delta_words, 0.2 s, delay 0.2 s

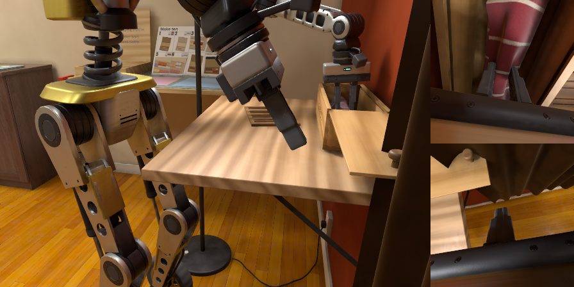R 97 130 365, 51 85 -12, -23 0 -97, 0. L 349 212 832, 9 100 -3, -96 9 25, 23. Base. Camera 271, 0 35 94, 100 1 0

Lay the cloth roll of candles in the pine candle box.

R right 0 L right 8 down 8 near 2 close 3 B500500500
